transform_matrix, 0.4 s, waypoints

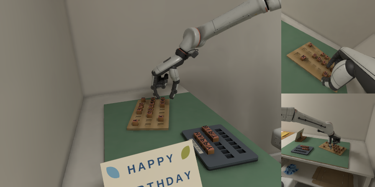R 541 -384 88, 4 0 -100, 93 -37 4, 25, tips 22 34 177, 22 99 178, 9 62 105, -14 57 93, -31 56 84. Base. Camera 890 456 431, -25 -91 -34, -95 30 -9
matrix: 0.371 0.928 0.037 0.541 0.928 -0.372 -0.004 -0.384 0.010 0.036 -0.999 0.088; gripper: 0.025; thumb: 0.022 0.034 0.177; index: 0.022 0.099 0.178; middle: 0.009 0.062 0.105; ring: -0.014 0.057 0.093; little: -0.031 0.056 0.084
base: 0.000 0.000 0.000

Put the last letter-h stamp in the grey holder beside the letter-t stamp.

matrix: 0.430 0.902 0.036 0.552 0.903 -0.429 -0.024 -0.479 -0.006 0.043 -0.999 0.076; ring: -0.014 0.058 0.093; little: -0.030 0.055 0.084
